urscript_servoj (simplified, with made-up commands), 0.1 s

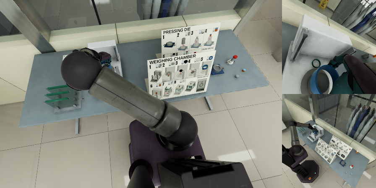R joints -59 61 -32 78 -13 35 84, 585 301 141, -1 0 -100, 87 -49 -1, 73, tips 15 2 124, 24 90 125, 7 90 125, -10 43 56, -22 42 51. Torso joints 783. Base. Camera 3 147 846, 42 -7 -91, -16 -99 0
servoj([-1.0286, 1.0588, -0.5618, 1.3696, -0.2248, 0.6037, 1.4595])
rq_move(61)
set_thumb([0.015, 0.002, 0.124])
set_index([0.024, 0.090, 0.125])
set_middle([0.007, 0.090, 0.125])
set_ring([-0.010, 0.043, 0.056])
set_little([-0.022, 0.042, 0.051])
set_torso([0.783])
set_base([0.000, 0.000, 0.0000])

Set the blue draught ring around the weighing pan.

servoj([-1.0276, 1.1149, -0.5610, 1.3582, -0.2176, 0.5671, 1.4861])
rq_move(100)
set_thumb([0.015, 0.016, 0.124])
set_index([0.023, 0.084, 0.126])
set_middle([0.007, 0.083, 0.124])
set_ring([-0.011, 0.042, 0.056])
set_little([-0.021, 0.042, 0.051])
